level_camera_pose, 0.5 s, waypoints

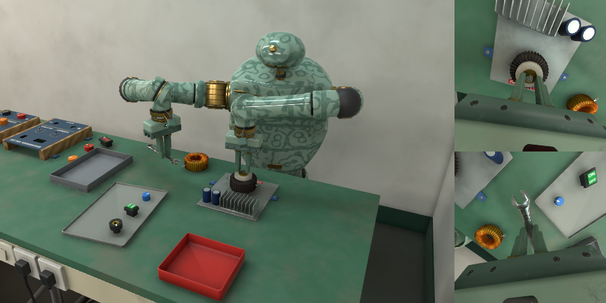R -201 563 1097, 0 100 0, -74 0 -67, 13. L 53 608 1079, -1 100 1, -95 -1 32, 20. Base. Camera 694, 0 45 89, 100 0 0
R450641524500600500426500433013 L513652520499600501405499532020 B500500500

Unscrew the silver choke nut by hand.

R450641524500600500426500433000 L513652520499600501405499530000
